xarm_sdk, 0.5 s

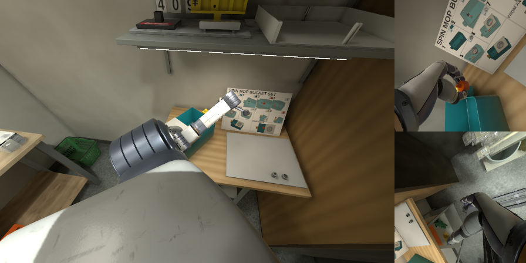R 304 -328 214, 33 86 -40, 19 -47 -86, 96, tips 15 -12 123, 21 106 124, 4 106 125, -13 107 122, -28 104 102. L 512 558 200, -21 30 -93, -78 -63 -3, 23, tips 15 -26 124, 24 -64 125, 6 -65 125, -10 -43 56, -22 -42 51. Base. Head 62 49. Camera 87 69 752, 31 58 -76, 88 -47 0
right.set_servo_cartesian([304.3, -327.8, 213.7, -114.9, -18.7, -12.5])
right.set_gripper_position(850)
right.move_thumb(15.0, -11.9, 123.1)
right.move_index(21.1, 105.6, 124.2)
right.move_middle(4.0, 106.2, 125.3)
right.move_ring(-12.5, 106.7, 121.6)
right.move_little(-28.1, 104.4, 102.2)
left.set_servo_cartesian([511.7, 557.8, 200.2, -178.1, 21.4, -50.3])
left.set_gripper_position(204)
left.move_thumb(15.2, -26.5, 124.1)
left.move_index(23.7, -64.0, 125.1)
left.move_middle(6.1, -65.0, 125.2)
left.move_ring(-10.1, -43.2, 55.6)
left.move_little(-22.0, -41.8, 51.0)
base.move(0.0, 0.0, 0.0)
head.move(62.0, 49.1)

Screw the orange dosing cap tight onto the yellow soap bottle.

right.set_servo_cartesian([304.2, -327.7, 213.9, -114.9, -18.7, -12.5])
left.set_servo_cartesian([473.9, 651.4, 215.1, -178.4, 21.1, -32.5])
left.set_gripper_position(71)
left.move_thumb(15.8, -38.2, 121.1)
left.move_index(22.8, -58.3, 123.4)
left.move_middle(5.9, -59.0, 123.2)
left.move_ring(-10.2, -43.5, 55.4)
left.move_little(-21.6, -41.8, 51.0)
base.move(0.0, 0.1, 0.0)
head.move(61.9, 49.1)
